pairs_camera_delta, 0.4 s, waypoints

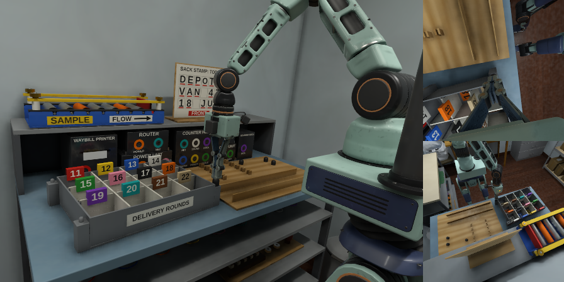R 17 98 832, -9 97 23, 66 23 -71, 0. Base. Camera 1171, 9 -97 -23

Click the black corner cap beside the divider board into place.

position x=+0 y=-4 z=-1 rotation rx=-0.1 ry=-0.1 rz=+0.0 grip=+37 | base forward=+0 left=+0 turn_left=+0.0
